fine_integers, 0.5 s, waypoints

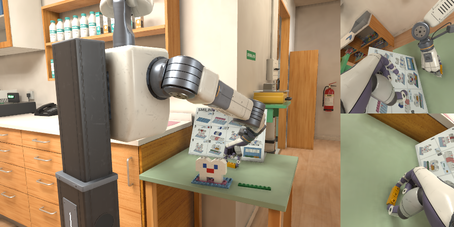R 633 -73 22, -14 1 -99, 6 100 0, 29, tips 15 15 124, 15 76 126, 6 44 74, -10 41 66, -21 39 60. L 700 39 282, 0 0 -100, -51 86 0, 28, tips 16 -17 124, 15 -77 125, 6 -43 74, -10 -40 66, -21 -40 59. Base. Camera -473 -663 447, 74 66 -14, 67 -74 -3
63254,-7311,2175,-886,-30038,-66,2924,1486,1549,12440,1477,7560,12558,617,4387,7397,-1007,4071,6557,-2111,3933,5995,69981,3930,28171,8380,-30250,28,2783,1556,-1697,12404,1524,-7650,12535,574,-4309,7402,-986,-3982,6610,-2113,-3950,5920,0,0,0

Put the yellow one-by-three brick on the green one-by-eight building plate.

62040,-9290,5097,-4440,-29747,-287,1193,1692,3803,11940,1790,5371,12026,622,4390,6934,-1004,4071,6097,-2015,3935,5670,69977,3930,28171,8381,-30250,28,2784,1557,-1716,12404,1514,-7707,12535,568,-4313,7415,-991,-3990,6561,-2165,-3940,5860,-7,4,1
